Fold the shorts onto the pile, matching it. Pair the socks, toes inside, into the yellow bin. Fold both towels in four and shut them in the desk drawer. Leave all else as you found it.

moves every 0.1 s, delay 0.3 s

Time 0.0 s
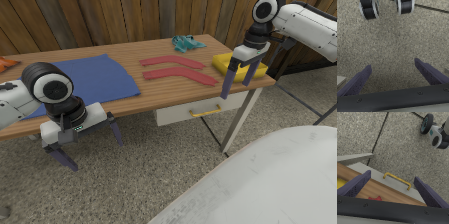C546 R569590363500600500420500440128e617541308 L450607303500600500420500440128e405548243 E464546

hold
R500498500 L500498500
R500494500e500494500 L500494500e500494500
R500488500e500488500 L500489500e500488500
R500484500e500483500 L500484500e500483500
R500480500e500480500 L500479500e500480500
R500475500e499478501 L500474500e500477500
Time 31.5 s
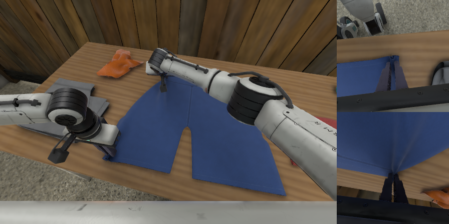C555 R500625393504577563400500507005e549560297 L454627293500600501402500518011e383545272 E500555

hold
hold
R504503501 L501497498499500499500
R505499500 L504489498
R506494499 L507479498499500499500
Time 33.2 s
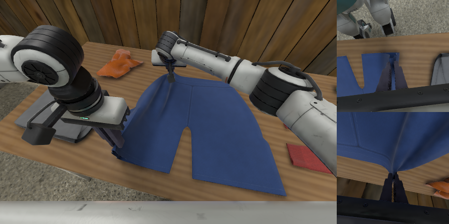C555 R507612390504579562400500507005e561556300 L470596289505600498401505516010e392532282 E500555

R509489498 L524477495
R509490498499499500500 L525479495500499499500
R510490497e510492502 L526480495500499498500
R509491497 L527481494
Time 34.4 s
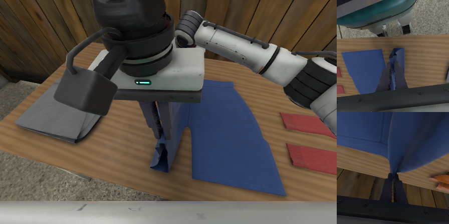C555 R519599386502579561400500504005e577551300 L503570282510599496401510513010e423514296 E500555

hold
hold
hold
B500500493
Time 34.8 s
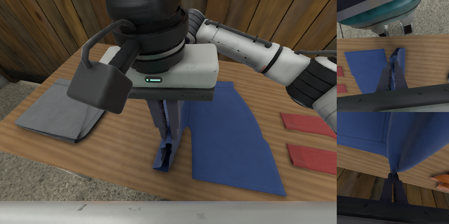C555 R520599386503579561400500504005e578551300 L505569281510599496401510513010e425514297 E500555

B500500477
R501500500 L501500500 B500500460
R502500500 B500500448
R502500500 B500500446
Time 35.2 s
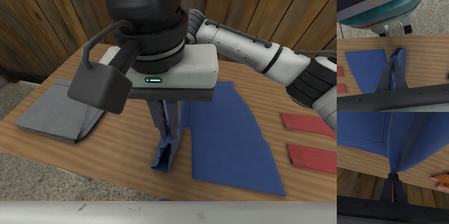C555 R520599386503579561400500504005e578551300 L505569281510599496401511513010e426514297 E500555

B500500454
B500500469
R498500500
R497500500
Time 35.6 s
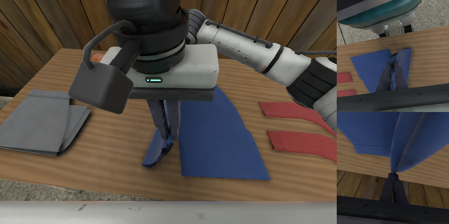C555 R520599386502579561400500504005e578551300 L505569281510599496401510513010e425514297 E500555

hold
hold
hold
R500500500
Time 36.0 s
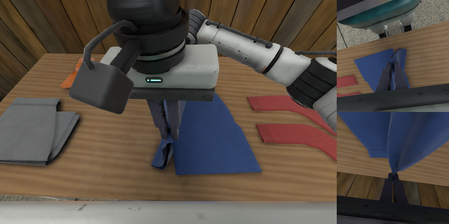C555 R520599386502579561400500504005e578551300 L505569281510599496401510513010e426514297 E500555

hold
hold
R501500500 L506499501500500499500
L514499501
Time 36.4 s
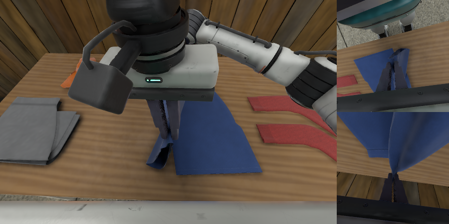C555 R520599386503579561400500504005e578551300 L505569281510599496401510513010e425514297 E500555

R503501501500499501500 L522499501500499498500
R505502501499499502500 L527499502501498496500
R505502501499499502500 L529499502501498496500
R505503501 L529500502501499496500
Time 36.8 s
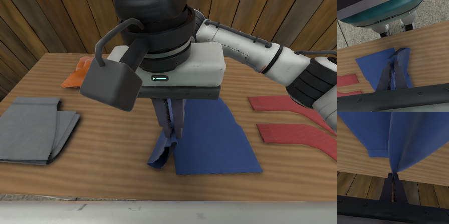C555 R520599386503579561400500504005e578551300 L508569282511599496401511513010e428514297 E500555

R507504501500499501500 L529504502501499496500
R507505501499499502500 L528508501501499495500
R507507501499499502500 L526512500501499495500
R508508501500499501500 L524516500501498496500
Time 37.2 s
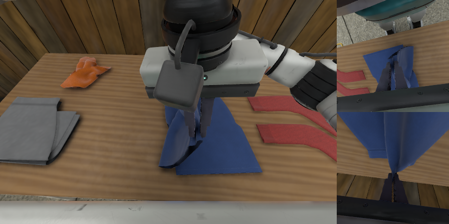C555 R522600386500580560400498502005e581552299 L521568283516599497402516511010e437513299 E500555

R507507501500499502500 L523517501500498496500
R507507501499499502500 L524517501500499495500
R507508501499499502500 L523518500501499495500
R507508501 L522518500501498496500e512508501
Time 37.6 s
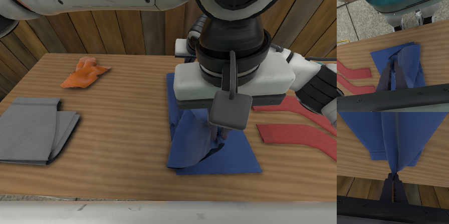C555 R525603387497580560400496500005e584554298 L532574283522598499403522509010e445516300 E500555

R507507501500499501500 L521519501501498496500e512506500
R506507501499498502500 L521519501501499495500e509511501
R506508501 L520520500501499495500e510514501
R506509501499499501500 L519521500501499496500e509513501
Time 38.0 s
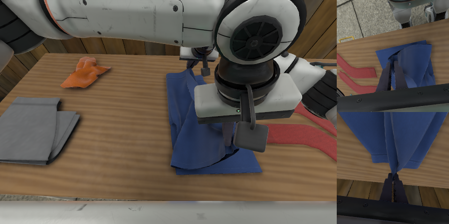C555 R528606387494581559400493499005e587556297 L543582283528596500404528507010e451521300 E500555

R506510501500499502500 L518522500501499496500e510513500
R506509501500499502500 L517522500500499496500e508514500
R505509501499499502500 L516523501500498496500
R504509501 L515523501501499497500
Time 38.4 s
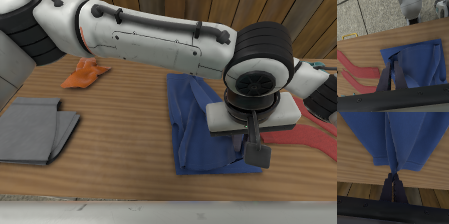C555 R531610388491581557400491497005e590557295 L552591284534594502406534505010e456526301 E500555

R504509501500499501500 L514524500501499497500
R504509501500499502500 L513525500
R503509501499499502500 L511526500
R503510501499499501500 L509526501500500499500
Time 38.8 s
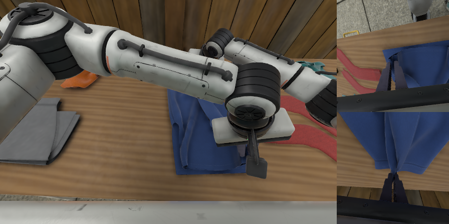C555 R533614388488582556401488496005e592559294 L558600284538592503408538504010e461533300 E500555

R502510501500499502500 L508527500e508514497
R502509501500499502500 L506526500e507512497
R502507501 L505521500e507510497
R500506500500499501500 L503515501
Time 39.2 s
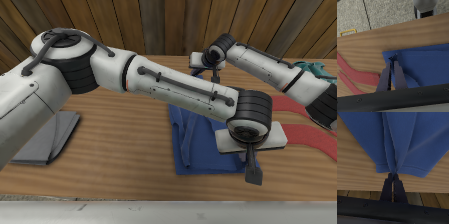C555 R535618389485582555401486494005e592561293 L564613284540591503409540503010e465540299 E500555

L501508500
R500501500
hold
hold
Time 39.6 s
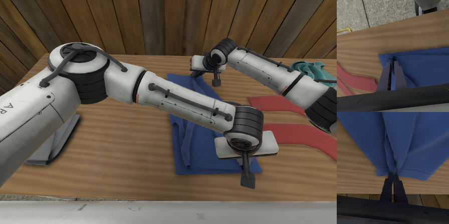C555 R536622389483582555402484493005e593563292 L566623284541591504409541503010e468544298 E500555

hold
hold
R499500500
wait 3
R502502500499500500500 L502501496
R504503500499500499510 L504502493501500500510
R505502501500500500505 L505502494
R506502500500500500515 L506500497
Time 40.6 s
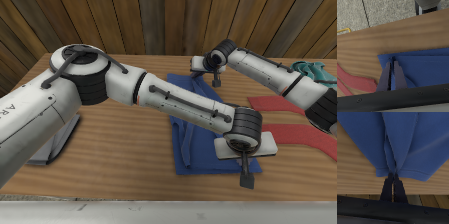C555 R535622389482581555402484492005e593563292 L567623284541591504409541503010e468545298 E500555

R506502500 L507499500
R506501500500500500508 L507499500499500499504
R506501500500501498500 L506499500498500498500
R506501500499501496511 L505499500497500496503
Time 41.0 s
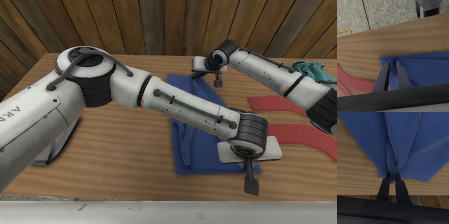C555 R537623389483582555402484492015e594563292 L569624282541591505409541504020e470545297 E500555

R505499500499501496500 L505498500497501495500
R505500500499501496503 L505498500497501495503
R505500500499501496500 L506498500497501495500
R506500500499501496500 L506498500497501495500
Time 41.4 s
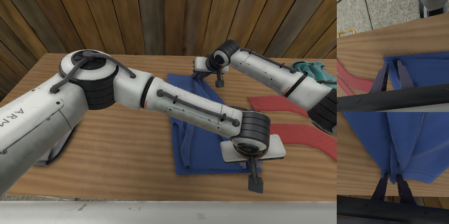C555 R540623389485583554401487493027e594563292 L571623282543590502410543502027e470547297 E500555

R507500500498502497500 L507499500497501496500
R510500500498502497500 L508499500497500496500
R511501500498502498500e502494501 L509499500498500495500
R511501500498502498500 L509498500498500495500
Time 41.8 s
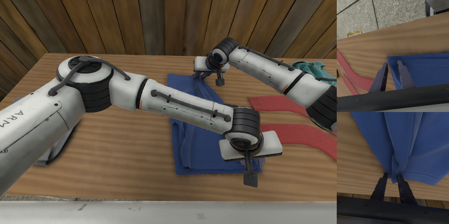C555 R542623389491584553400493495030e593562293 L574622282550586497414550502030e467550297 E500555

R510500500 L509499500498500496500
R510499499498501498500 L509499500499501496500
R511499499498502498500 L509498499499501495500
R510499500499502498500 L509498499498500495500
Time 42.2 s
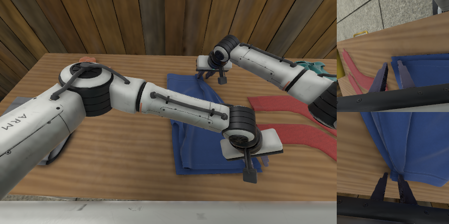C555 R547623389496586551400496498030e593560293 L578622282556583494417556500030e467553297 E500555

R511501500498502498500 L509499500498500496500
R510501500498502498500 L508498500498500496500
R505500500 L505499500
Le500498500
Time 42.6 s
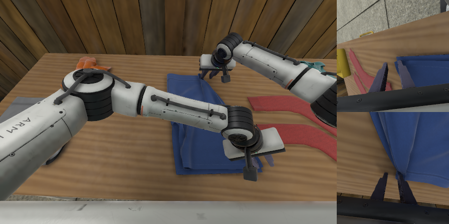C555 R551623389499587549400499501030e594559293 L582621282561579491421561499030e467556296 E500555

hold
hold
R503491499500500500503 L496490503500501500504
R506480497500500500510 L491479507499501500511
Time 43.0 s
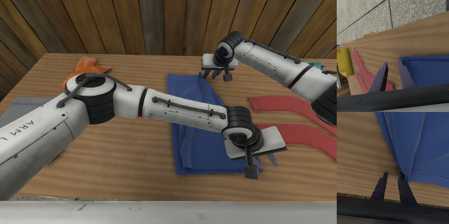C555 R554623389501588548400500502030e594558293 L584621282564576490423564498030e467557296 E500555

R511470494 L482471511500501501500
R514466492500500501512 L473468514501501502513e475477511
R520471488 L463475515501500504500e467476511
R523479486 L454485513502499506500
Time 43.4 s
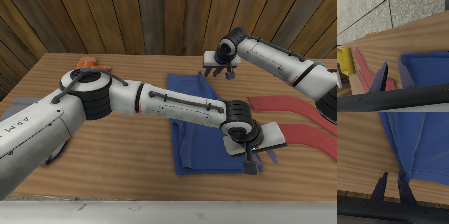C555 R555619388502588548400500502030e596557293 L582616283564576489423564498030e465555297 E500555

R524486485 L450491511502499506500
R523489485500500499504e523491485 L448494510502500506503
R523492484e522493484 L447496509502500506500
R523492484 L448497508502500506500
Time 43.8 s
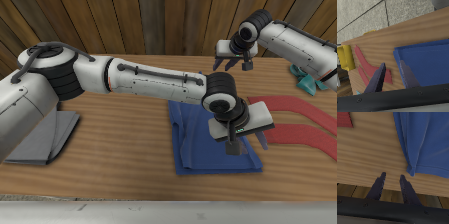C555 R564606383501588548400500503042e606552289 L566605289560580491420560500043e451545301 E500555

R523494484 L448498508502500506500
R522494484499500501503 L447498508501500505503e458488491
R521495484 L447498508501500505500
R521495483 L447498507502500506500
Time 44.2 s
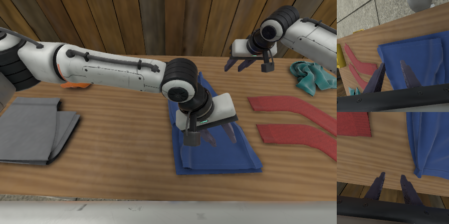C555 R574602376502588548400500503046e616550282 L543603293553584495416553501046e432540301 E500555

R521495483 L447497508502500507500
R520495483498500500500 L447496508501500508500
R519495482496500500500 L447496508500500508500e466489480
R519496481494500500500 L446496507500500509500e469488479
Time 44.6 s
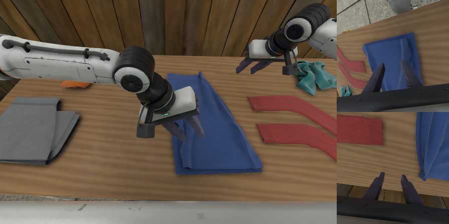C555 R584599369501588548400500503049e624548274 L520601297547588498412547502049e413535296 E500555

R519496481494500500500 L446496507500500509500e472490478
R519496481494500500500 L446497507500500509500
R518495481494500500500 L446496507500500510500
R518496481494500500500 L446496507500500510500
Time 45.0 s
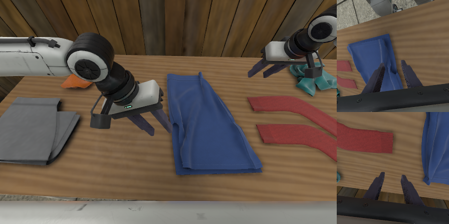C555 R593597361501590543400500502049e630546267 L496599300537593499407537503049e398531286 E500555

R518497481494500500500 L446496508500500509500
R517497480494500500500 L445496507500500509500
R517497480494500500500 L445495507500500510500e484495477
R516498480494500500500 L445495507500500510500e486496478
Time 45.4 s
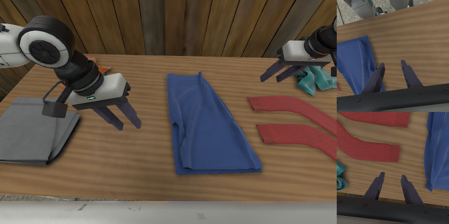C555 R601595352501594535400500502049e633544261 L472597303525597500403525503049e386529276 E500555

R516498479494500500500 L446496507500500510500e487497478
R515498479494500500500 L447497506500500509500
R512499484495500500500e504495491 L457497505500500507500
R508500489497500500500 L469497503500500506500
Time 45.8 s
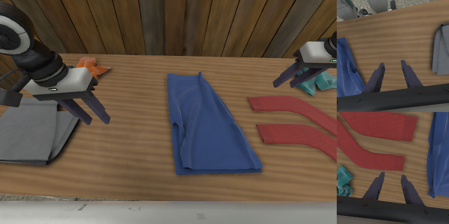C555 R608594343500596527400500502049e636542256 L448595306512599500401512503049e378528264 E500555

R504500494 L483499502
R502501498499500500500
R500500500
hold
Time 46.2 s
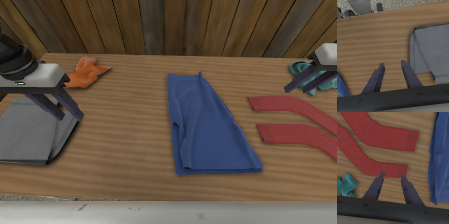C555 R614593336500598521400500502049e638540252 L430593308501600500400501503049e374528256 E500555

R499500500 L502500500
R495500500499500500500 L510500504
R490501499 L520500508500500500503
R483501499498499501500 L531501513500499499500
